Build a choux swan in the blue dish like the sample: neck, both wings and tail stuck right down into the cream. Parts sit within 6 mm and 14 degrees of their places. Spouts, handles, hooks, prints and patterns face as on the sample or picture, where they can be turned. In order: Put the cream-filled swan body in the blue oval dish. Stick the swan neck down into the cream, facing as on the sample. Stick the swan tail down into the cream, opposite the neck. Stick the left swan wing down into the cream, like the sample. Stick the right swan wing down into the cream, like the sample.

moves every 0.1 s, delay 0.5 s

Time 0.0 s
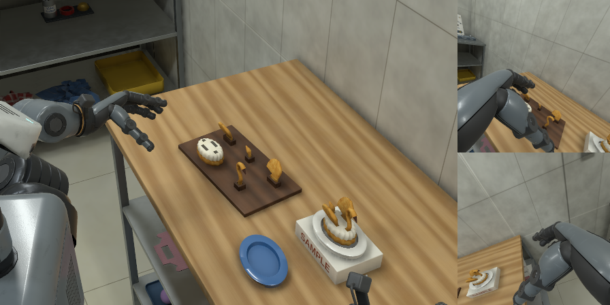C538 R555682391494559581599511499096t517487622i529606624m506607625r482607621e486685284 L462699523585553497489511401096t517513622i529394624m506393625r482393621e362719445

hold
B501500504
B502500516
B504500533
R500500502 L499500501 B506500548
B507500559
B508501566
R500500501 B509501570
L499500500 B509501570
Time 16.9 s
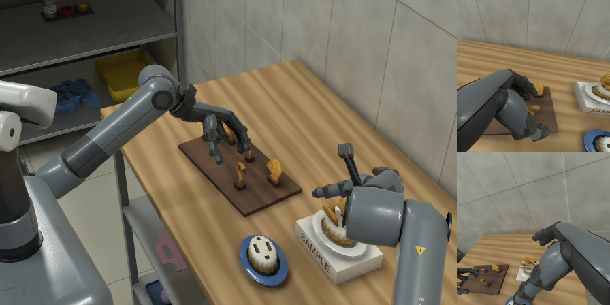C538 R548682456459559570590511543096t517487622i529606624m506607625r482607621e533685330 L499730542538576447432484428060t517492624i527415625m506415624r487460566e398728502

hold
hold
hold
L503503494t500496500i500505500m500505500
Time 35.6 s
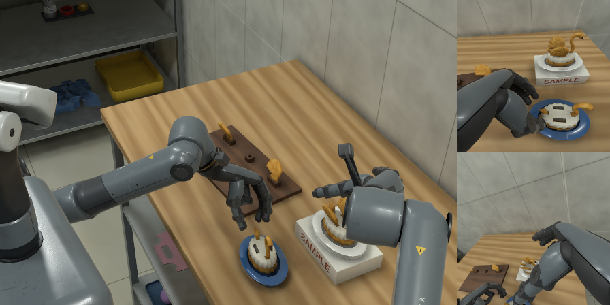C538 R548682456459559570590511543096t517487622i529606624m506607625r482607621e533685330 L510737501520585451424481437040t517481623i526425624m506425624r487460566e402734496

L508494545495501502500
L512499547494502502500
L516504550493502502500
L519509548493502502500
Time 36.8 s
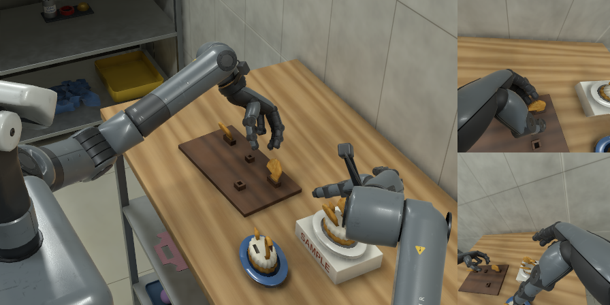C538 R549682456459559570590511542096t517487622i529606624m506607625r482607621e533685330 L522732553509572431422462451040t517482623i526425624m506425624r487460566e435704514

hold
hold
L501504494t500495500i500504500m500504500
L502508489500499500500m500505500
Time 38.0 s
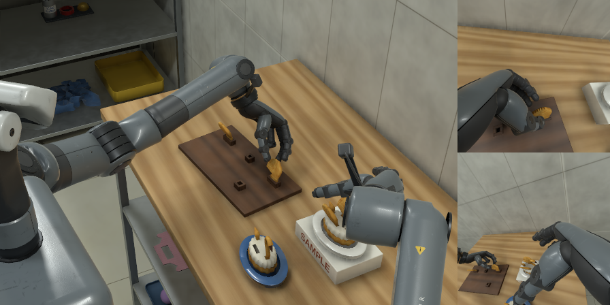C538 R548682456459559570590511543096t517487622i529606624m506607625r482607621e533685330 L527743551508570429422460451027t517475624i526431624m506433624r487460566e438707511

Lt500496500i500504500m500505500
Lt500496500i500504500m500505500
Lt500496500i500505500m500505500
Lt500496500i500505500m500505500
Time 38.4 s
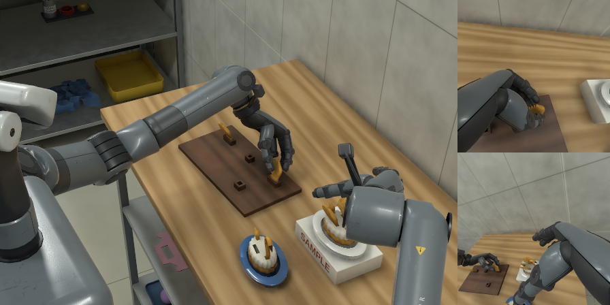C538 R549682456459559570590511543096t517487622i529606624m506607625r482607621e533685330 L527745547508570429422460451017t517470624i525436624m506439624r487460566e437710510

Lt500501500i500505500m500500499
Lt500501500i500505500m500499499
Li500505500
Lt500493498i500501499m500504499
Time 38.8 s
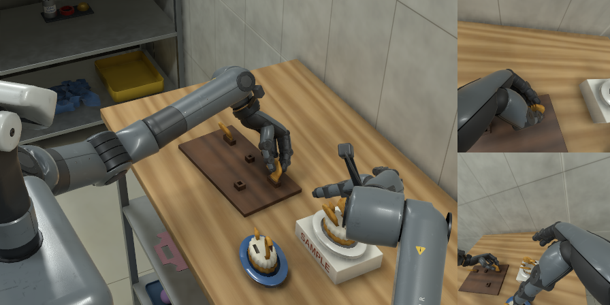C538 R549682456459559570590511543096t517487622i529606624m506607625r482607621e533685330 L527745547508570429422460451007t517466624i525441625m506444625r487460566e437710510

Lt501491498m500505499r500500497
hold
Li500502499r500500497
Lr500500497
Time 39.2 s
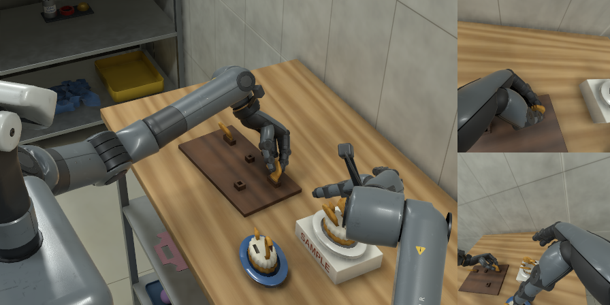C538 R549682456459559570590511543096t517487622i529606624m506607625r482607621e533685330 L527745547508570429422460451006t517468624i524446625m506444624r487460566e437710510

Lr500500497
hold
hold
L500491500t500495498r500499499
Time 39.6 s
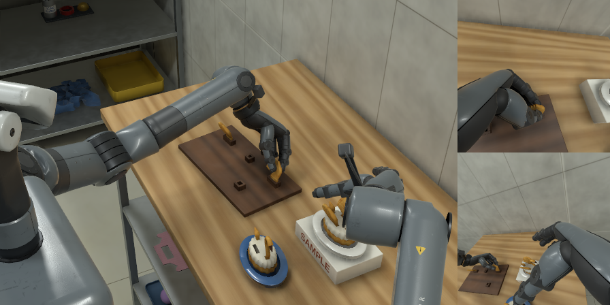C538 R549682456459559570590511543096t517487622i529606624m506607625r482607621e533685330 L527745547508570429422460451004t517465624i524444624m506445625r487460563e437710510

L500483498
L500478492500501500500
L499479485500502500500
L498482476501503499500
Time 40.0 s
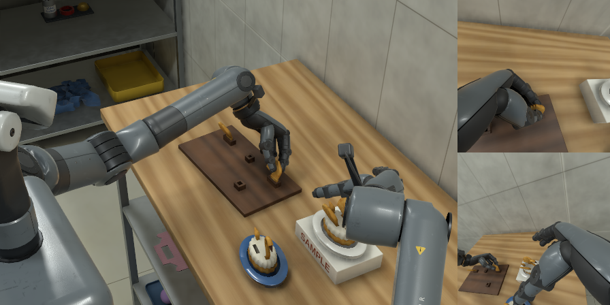C538 R549682456459559570590511543096t517487622i529606624m506607625r482607621e533685330 L527745547508570429422460452004t517465624i524444624m506445625r487460561e437710510

L498487468501505499500
L498490462500506499500
L498492458500506499500
L497495455500506499500
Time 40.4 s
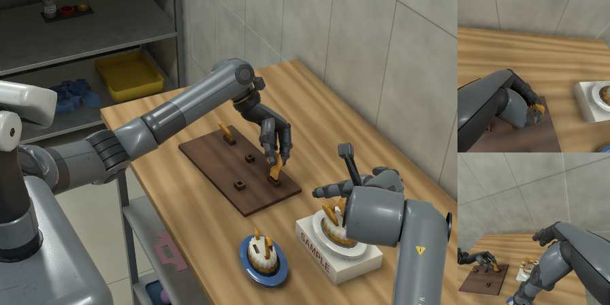C538 R549682456459559570590511543096t517487622i529606624m506607625r482607621e533685330 L527737544507570429421461452004t517465623i524444624m506446625r487459560e435711511

L497496453500507499500
L497497452500507498500
L497498454500507498500
L497501456500507499500
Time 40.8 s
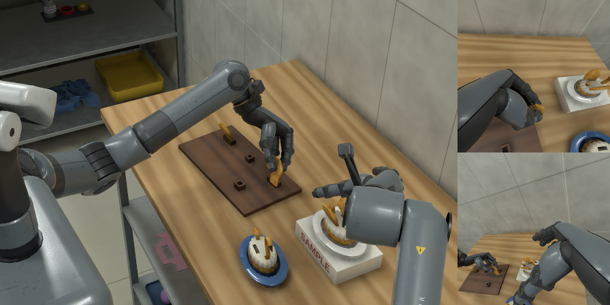C538 R549682456459559570590511543096t517487622i529606624m506607625r482607621e533685330 L526732527503572430417463458004t517465623i524444624m506446625r487459560e429718508

L496503459500506499500
L495505465500505499500
L495507471500504499500
L496508481
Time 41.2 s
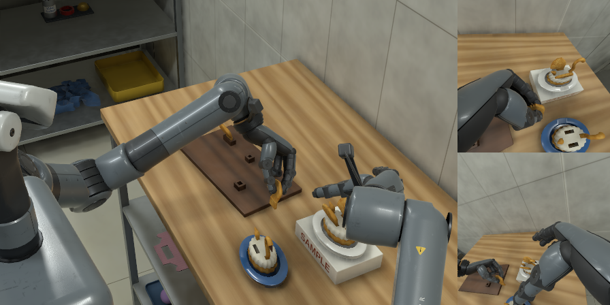C538 R549682456459559570590511543096t517487622i529606624m506607625r482607621e533685330 L524731507498572431413465466004t517465623i524444624m506446625r487459560e425725503

L496509490
L498505496t501495499m500504498
hold
hold
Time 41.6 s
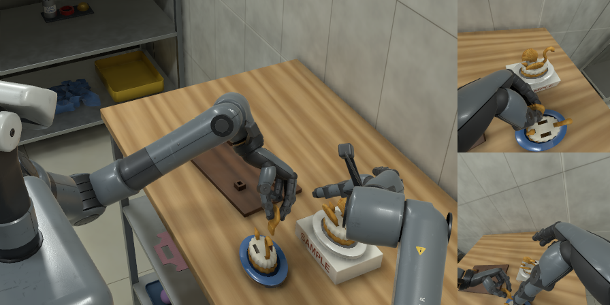C538 R549682456459559570590511543096t517487622i529606624m506607625r482607621e533685330 L522733491494573432410467473004t517465623i524444624m506446625r487459560e423730499

hold
L499500501501501499500
L499501501502502497500
L499501501503502495500
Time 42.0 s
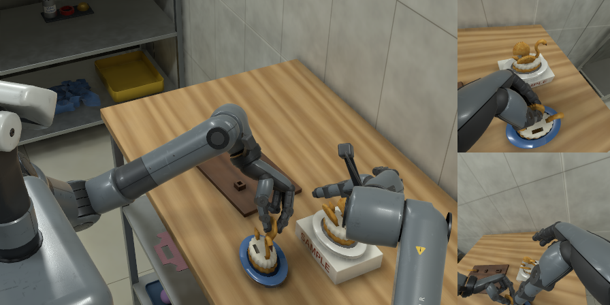C538 R549682456459559570590511543096t517487622i529606624m506607625r482607621e533685330 L521736488494573431409467473004t517466623i524444624m506446624r487459560e421731498

L499502500503501495500
L499503500502501496500
L499504500
L500505500
